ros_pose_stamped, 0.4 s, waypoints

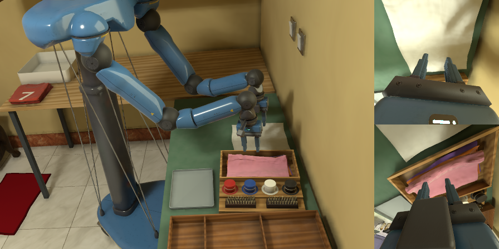R 628 -68 879, 9 1 -100, 99 7 9, 42. L 616 125 880, 8 0 -100, 99 6 8, 42. Base. Camera 895 -1261 1798, -35 76 -54, 93 36 -9
right_pose: {position: {x: 0.6282, y: -0.0679, z: 0.8794}, orientation: {x: 0.682, y: 0.730, z: 0.034, w: 0.028}}
right_gripper: {position: 0.0420}
left_pose: {position: {x: 0.6158, y: 0.1245, z: 0.8799}, orientation: {x: 0.684, y: 0.728, z: 0.028, w: 0.029}}
left_gripper: {position: 0.0422}
base: {forward: 0.0000, left: 0.0000, turn_left: 0.000}

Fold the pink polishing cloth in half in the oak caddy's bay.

right_pose: {position: {x: 0.6280, y: -0.0680, z: 0.8796}, orientation: {x: 0.682, y: 0.730, z: 0.035, w: 0.029}}
left_pose: {position: {x: 0.6155, y: 0.1246, z: 0.8801}, orientation: {x: 0.684, y: 0.728, z: 0.028, w: 0.029}}
base: {forward: 0.0000, left: 0.0001, turn_left: 0.167}
